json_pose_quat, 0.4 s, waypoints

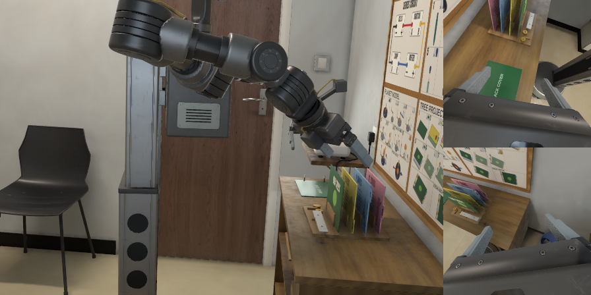R 343 -524 316, 71 25 -66, 38 -92 6, 110. L 488 274 168, -2 -72 -69, -100 5 -2, 106. Base. Camera -36 -1546 544, 11 97 -21, 99 -10 5
{"right": {"position": [0.343, -0.524, 0.316], "rotation": [0.051, -0.892, -0.191, -0.406], "gripper": 0.110}, "left": {"position": [0.488, 0.274, 0.168], "rotation": [0.277, 0.630, -0.671, 0.277], "gripper": 0.106}, "base": [0.000, 0.000, 0.000]}

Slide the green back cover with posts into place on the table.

{"right": {"position": [0.343, -0.524, 0.315]}, "left": {"position": [0.553, 0.396, 0.074], "rotation": [0.275, 0.615, -0.697, 0.245]}}
